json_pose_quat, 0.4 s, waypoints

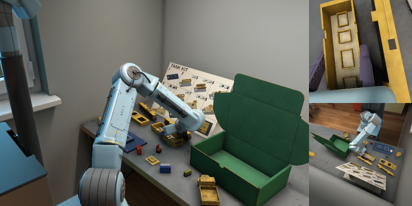R 568 206 33, 13 76 -64, 99 -17 1, 56. Camera -233 -529 663, 62 67 -41, 73 -68 1
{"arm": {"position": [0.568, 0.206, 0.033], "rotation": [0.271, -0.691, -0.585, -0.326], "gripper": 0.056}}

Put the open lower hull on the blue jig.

{"arm": {"position": [0.531, 0.234, 0.083], "rotation": [0.279, -0.681, -0.596, -0.321], "gripper": 0.052}}
